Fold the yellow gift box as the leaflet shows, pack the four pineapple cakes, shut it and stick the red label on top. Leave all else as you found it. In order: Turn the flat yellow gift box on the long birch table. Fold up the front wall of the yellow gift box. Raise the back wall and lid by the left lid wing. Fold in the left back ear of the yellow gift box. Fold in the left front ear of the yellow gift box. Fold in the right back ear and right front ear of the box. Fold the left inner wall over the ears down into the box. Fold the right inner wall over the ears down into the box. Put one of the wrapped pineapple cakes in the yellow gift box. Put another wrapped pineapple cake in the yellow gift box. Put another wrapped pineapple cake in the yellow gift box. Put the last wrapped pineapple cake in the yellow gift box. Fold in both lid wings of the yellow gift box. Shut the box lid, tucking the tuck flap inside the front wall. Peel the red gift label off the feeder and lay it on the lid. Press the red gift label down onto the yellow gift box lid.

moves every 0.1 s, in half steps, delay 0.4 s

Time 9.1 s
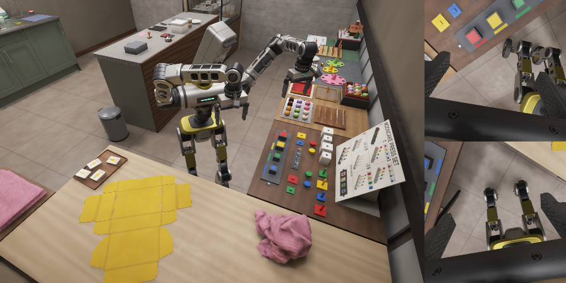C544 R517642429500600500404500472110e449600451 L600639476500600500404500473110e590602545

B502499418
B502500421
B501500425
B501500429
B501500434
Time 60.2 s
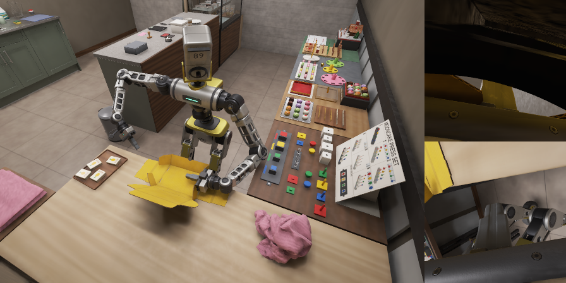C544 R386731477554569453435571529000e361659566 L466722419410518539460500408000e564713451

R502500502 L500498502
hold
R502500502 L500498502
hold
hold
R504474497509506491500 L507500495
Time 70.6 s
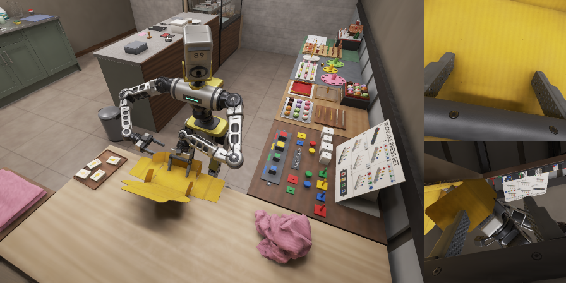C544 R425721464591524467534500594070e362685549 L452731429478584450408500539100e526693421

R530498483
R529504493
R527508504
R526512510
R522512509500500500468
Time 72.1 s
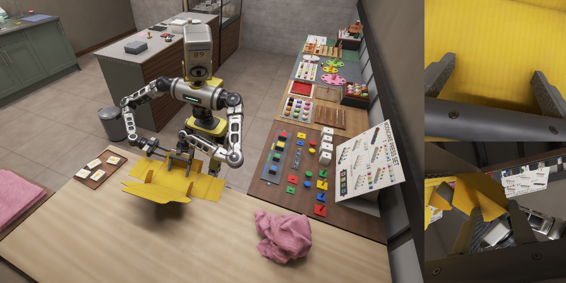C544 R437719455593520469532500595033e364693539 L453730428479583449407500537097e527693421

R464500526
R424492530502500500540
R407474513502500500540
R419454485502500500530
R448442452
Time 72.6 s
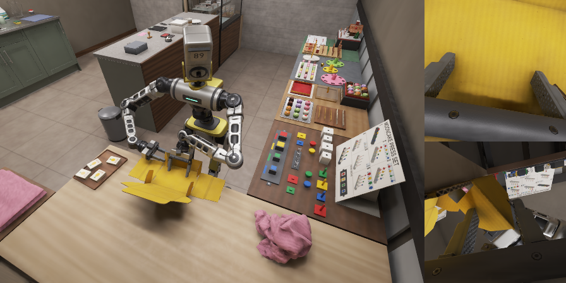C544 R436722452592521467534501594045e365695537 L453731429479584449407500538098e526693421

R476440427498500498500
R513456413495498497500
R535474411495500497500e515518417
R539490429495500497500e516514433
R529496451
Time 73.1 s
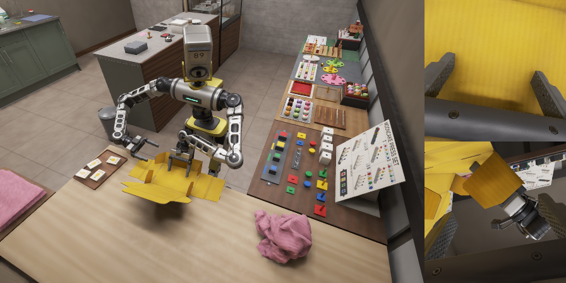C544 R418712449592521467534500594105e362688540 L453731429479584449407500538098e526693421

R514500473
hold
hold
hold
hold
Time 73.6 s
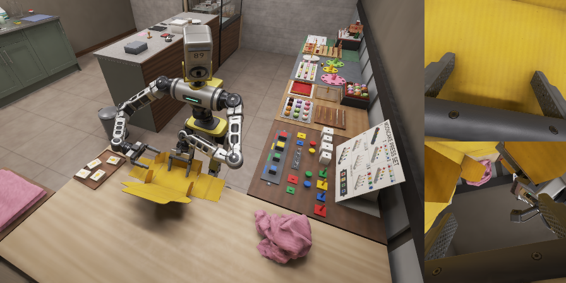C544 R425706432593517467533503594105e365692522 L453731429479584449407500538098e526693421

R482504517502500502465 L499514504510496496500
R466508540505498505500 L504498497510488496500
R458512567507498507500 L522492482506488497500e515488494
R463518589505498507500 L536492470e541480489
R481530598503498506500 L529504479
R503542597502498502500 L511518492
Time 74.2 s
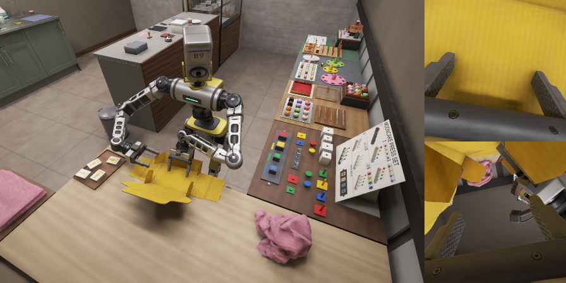C544 R423706434592519467533502594071e365691522 L453731429481585451407500536100e526693421

R531550578 L500528500
R553552550 L500532500
R549536515 L500534500
R535514488
R525502478
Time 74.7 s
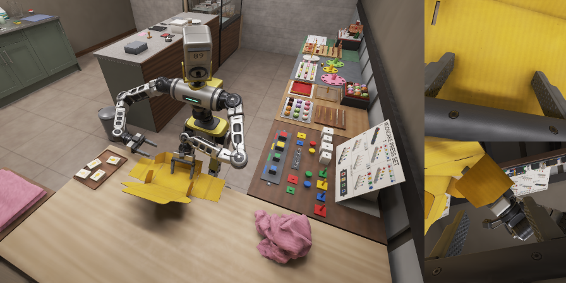C544 R418714457592524469532500595070e361685543 L458731424483585451405500532100e532691420

R525498476
R525498476
R525498478
R522504488
R524508498
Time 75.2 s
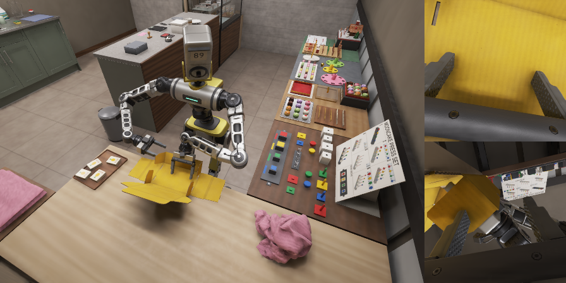C544 R429719459592524469532501595070e362688544 L458731424483584449405500532100e532692420

R523512506
R521512505500500500469e502502498
R511512492e502504489
R501508480502498498460e505510481
R493508471501500496470e507514479
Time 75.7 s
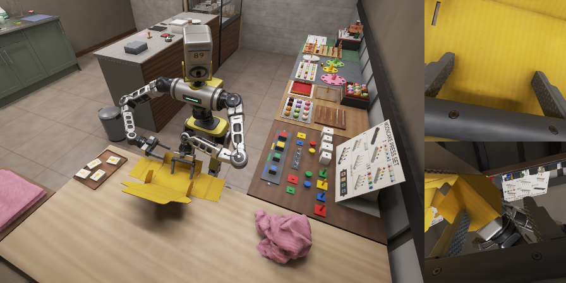C544 R436720456592524469532501595070e363691540 L458731424483584449405500532100e532692420

R490514463500502498500
R490524465502502500500
R493530467504500499500
R497528480
R501516494504498501535
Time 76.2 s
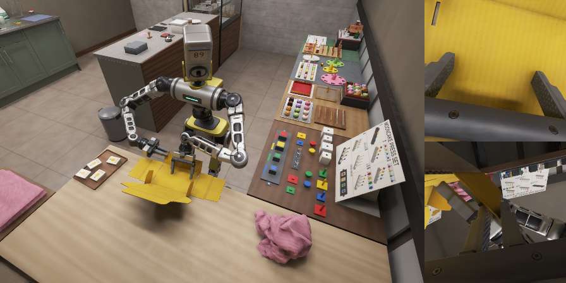C544 R438719454593521469531501595014e364693538 L458731424483584449405500532099e532692420

R501508506
R494502513
R457498525
R422492529502500500540
R408474509500500500540
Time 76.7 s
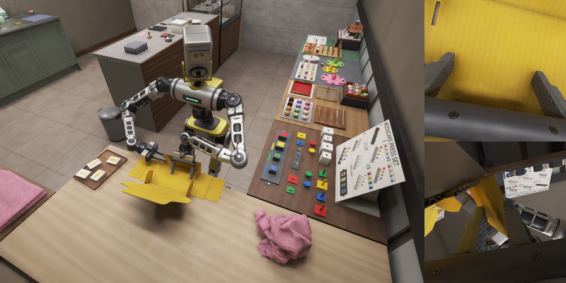C544 R437722449593520469531501595039e366696534 L458731424483584449405500532099e532692420

R422454482500500500530
R450440451
R479440428500500498500
R515456415497500496500
R539474413497500496500e515514419
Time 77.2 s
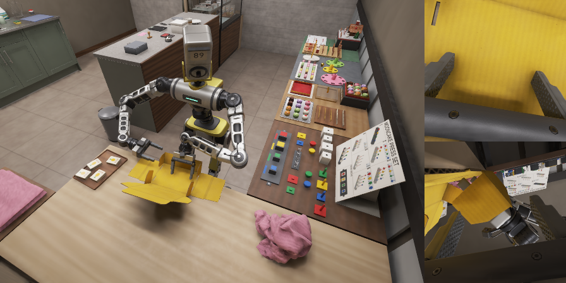C544 R424720454593521469532500595085e363691540 L458731424483584449405500532099e532692420

R542488431497500496500e516510433
R531494451
R516500473
R504502489
hold
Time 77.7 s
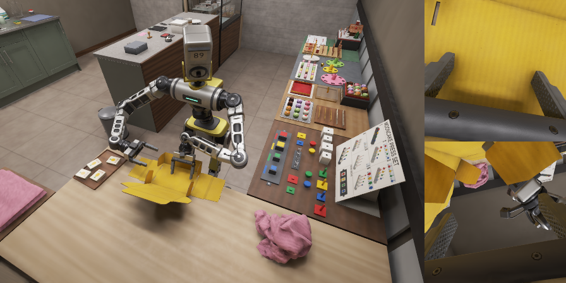C544 R423706435593518469531502595105e364691525 L458731424483584449405500532099e532692420

hold
R505516491498500500500
R510530486 L502530500506500497460
R508532489 L507508493512500496460
R501524494500500500491 L516478485519500495460
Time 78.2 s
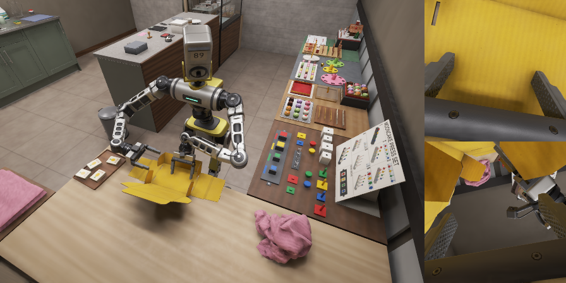C544 R426705431593518469531502595105e366692519 L458731424483584449405500532099e532692420

R500516498498500500500 L530436473524500500460
R501516504498500500482 L549404474528500508460
R501520506498500502500 L573412476530502522479e627444508
R501520504498500502483 L590430482530502534500e670446540
R503524506 L598456491524502537500e682460576
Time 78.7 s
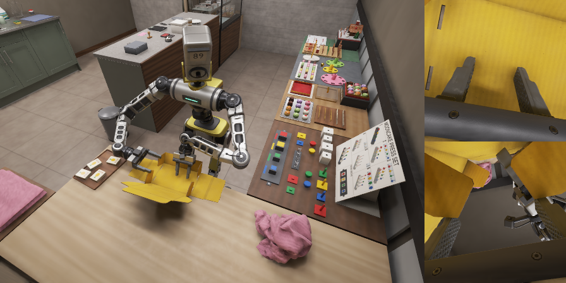C544 R427710429593517469531504595096e367694517 L460727422485589457405499532036e534690420

R501520504498500502500 L599476498521502531500e664460602
R501526506501500504484 L596494503518504525500e643430613
R501530506 L588506506513504518500
R501524504501500504500 L582512509512504514500
R501530504503500504487 L586522509512504514500e547354594
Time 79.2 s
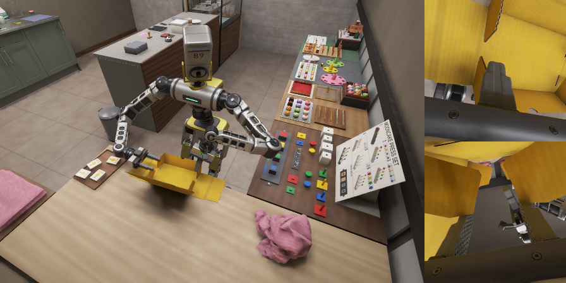C544 R427712429593516468531507595059e368696518 L482708418462590480410468530000e568677426

R501538506 L598536507512502514500e526376589
R501534504508500501488 L605554499510500513500
R501542504514500500500 L596576493505500507500
R501534504514500500496 L576580492503502504500
R500534502511500502500 L554568495
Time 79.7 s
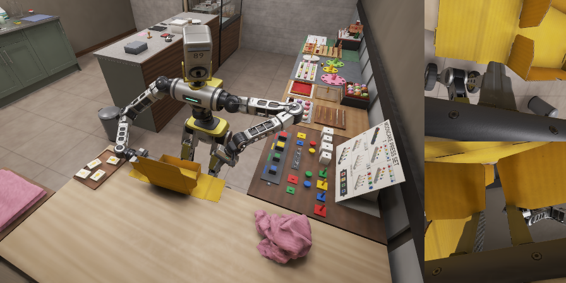C544 R428715430593516468531508595028e369697519 L503711420449585493417452529000e595648454

L532546497
L514522498
L502506498
hold
hold
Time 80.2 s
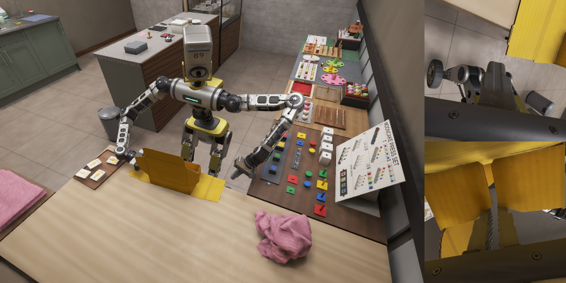C544 R428717430594515469531502595009e370698518 L526729420443582497421445526000e597640462

hold
hold
L497500496
hold
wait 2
R501530504501500506507 L487516496
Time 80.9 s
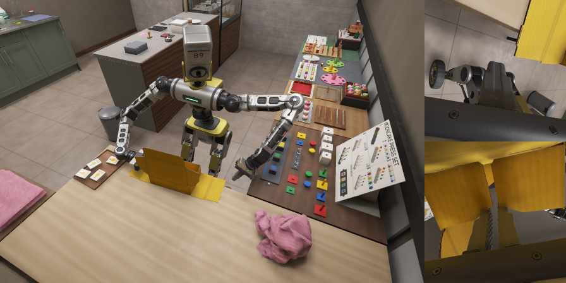C544 R428717430594515469531503595009e370698518 L527730419443582497420446526000e597641462

R501530504495500509500 L475534496
R500528502493500509500 L463550494
R500526502491500509500 L457556495
R500524502491500509500 L461548496
R498528500491500509500 L473528496
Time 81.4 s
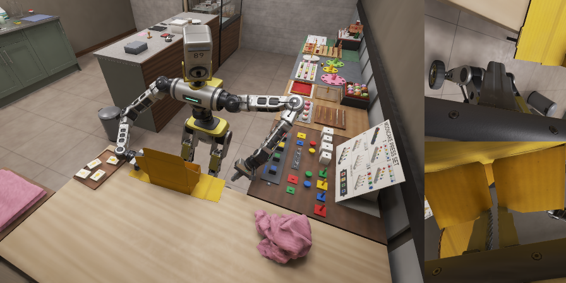C544 R428717430594514468531505595009e370698518 L525732419443582497420446526000e597642461

L488480498
L498438498500502502500
R498528500505502505500 L493426495504502510500
L483434497509502521500
L475438496512504526500
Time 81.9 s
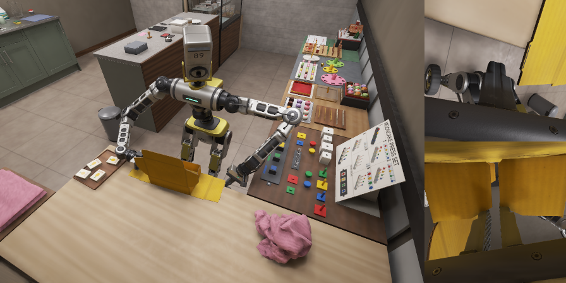C544 R428717430593514467530517594013e370699519 L517743418443582497420445526000e595653452

L471440496512504524500
L459444496507500517500
L446446494497494509500
L440446493494492503500
L440450493494492503525
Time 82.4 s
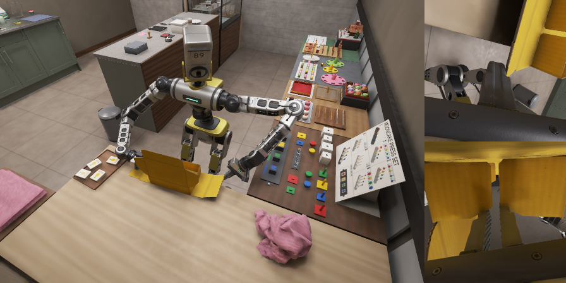C544 R428717430593514467531518593013e370699519 L514724418432573503430433524000e596647457

L442466491492492503500
L446484490490492504500
L448492490492490503500
L449494488492490503522
L451502487492490503500
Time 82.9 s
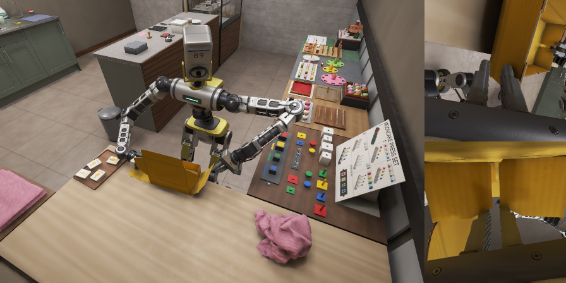C544 R428717430593514467531518593013e370699519 L500710417427569498433429523025e596647456

L451510487492490503500
L452514489492490503500
L454516489490490502500
L466518487492490501500
L475520486492492501500
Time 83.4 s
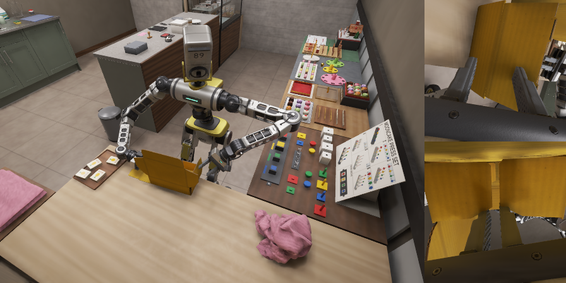C544 R428717430593514467531518593013e370699519 L487708415426566487433429523047e593656449

R494528503 L481522485492492499500
L482522487491492497500
L486522488493494493500
L490520489492494489500
L493520491492494485500
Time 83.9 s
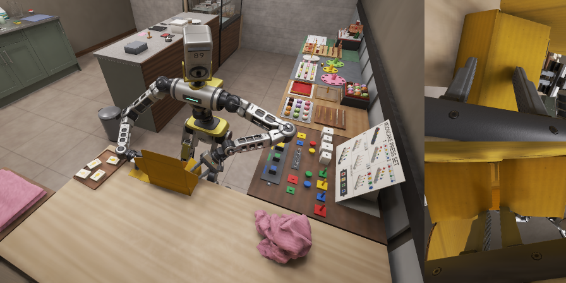C544 R428717430593514466531518593013e370699519 L478712413426562476433429524047e588668443

L495520493494496485500e481520485
L497514492496498490500
L499508494
hold
hold
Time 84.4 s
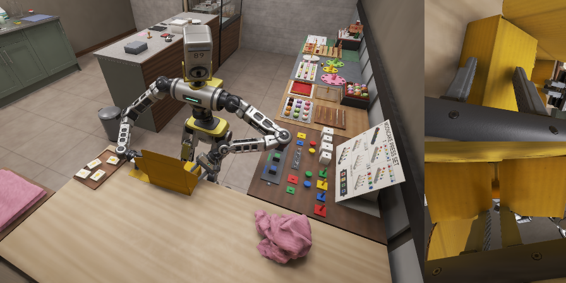C544 R428717430593514466531518593013e370699519 L475716411431565468427436525047e584676440

hold
R496520503 L498512500495500483500
R496516503 L496518501491500469500
R496516503 L496518501490500463500
L498518498487500459496
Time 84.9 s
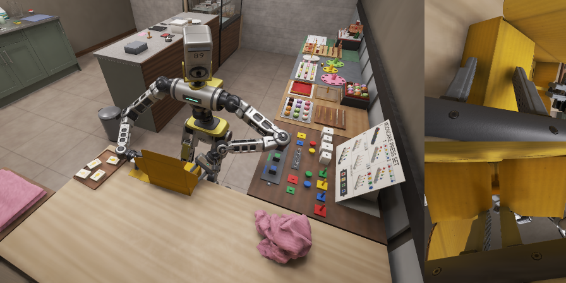C544 R428717430593514467531518593013e370699519 L474716410433566466426438525047e582677439

L498524498484500450500
L498530498483500444497
L500532500489500455500
L502534500497500470500
L502536498503500479500
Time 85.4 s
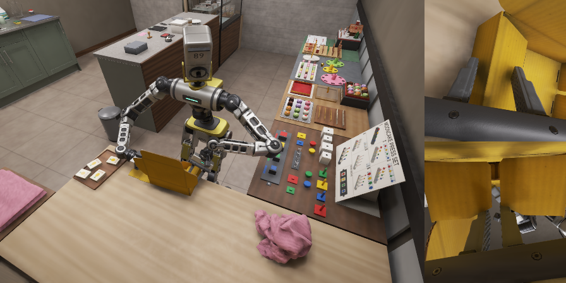C544 R428717430593515466531518593014e370699520 L473719411450577461413459529043e572684432

R498514502 L502532498503502481500
R498502502 L502524498502502486500
R498486502 L502516500502500489473
R498474502 L506510497
R490470504503500504484 L512504496500500498471
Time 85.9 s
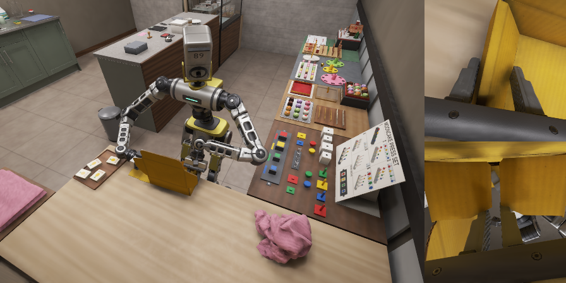C544 R428717430593515466531518593014e370699520 L473727411480587455405494532041e555691425

R440476516509498519500e467448509 L515504496
R391482525512492537500 L515504496
R381490517482482553500 L512504496
R403500503449468563500
R418504495431460566500
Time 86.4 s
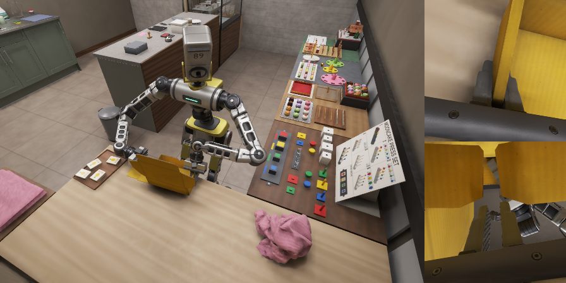C544 R427712430593518467531516594014e368696520 L474730410485588456405500532009e554692425

R422504492427458564500
R424504492425458565500e489478510
R423508488427458564500e491482518
R419526474432462559500e497496509
R417542463443468550500e505510493
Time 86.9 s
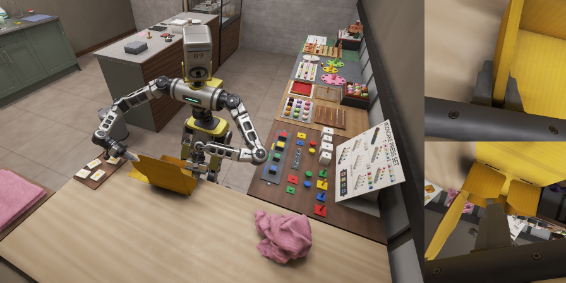C544 R399710433579555472492555583000e361683521 L476730410485588455405500532009e556691426

R435550458466480530500e512516474
R458548464488492512500e514514463 L502504498500500500500
R482530477
R495512493
hold
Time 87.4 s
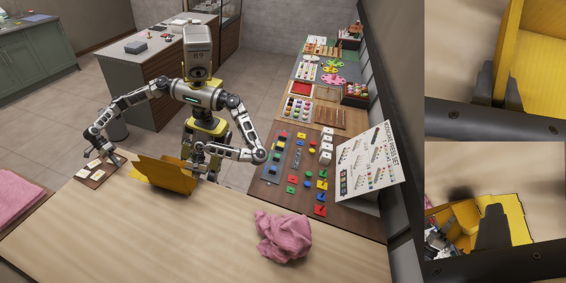C544 R378716427557570457437571531000e360681522 L476730410485588455405500532009e556691426

hold
hold
hold
R502498500
hold
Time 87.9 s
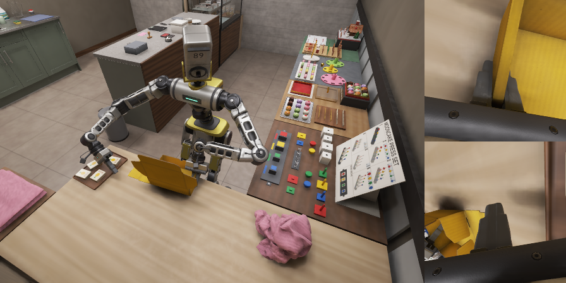C544 R374722423556570456435570529000e362683517 L477730409485588455405500532009e556691426

R502498500
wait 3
L500482490
L500460474
L495450442500504500500e499466482
R504502499 L491456416500506502500e501464482
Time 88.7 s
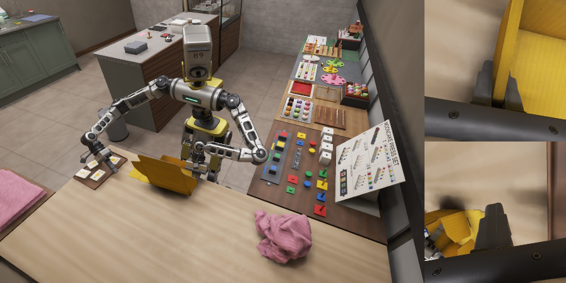C544 R374721423556570456435570529000e362683517 L477730409485588455405500532009e556691426

R525516490 L488468401500508502500e496472485
R547530478 L486480401500510502500e490480487
R561534474 L487488419498508502500
R561530474 L491492443498506502500
R561520474 L495496470
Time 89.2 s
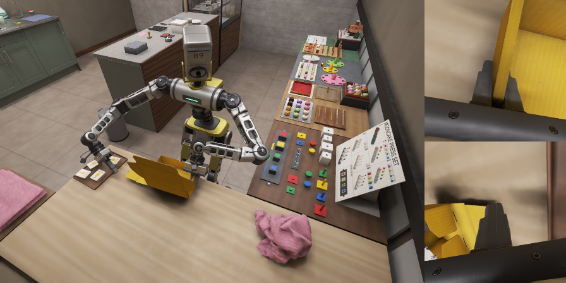C544 R374721423556570456435570529000e362683517 L476721398484589456406501534009e555685422

R557510475 L498502490
R536504484 L500520500
L500538502
R502500500 L500546502
L500544502
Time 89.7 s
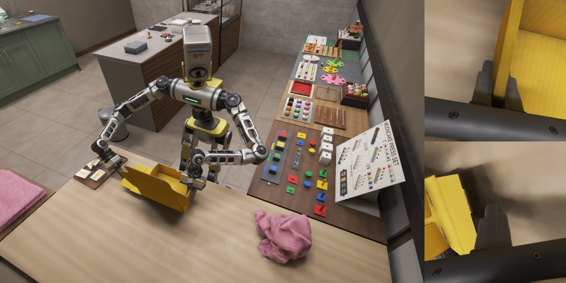C544 R387728418556570456435570529000e365688513 L473718380481588457408500540009e553682420

L500536502
L500524500500500498507
L500512500
L500504500498500498500
L500504500490500502500
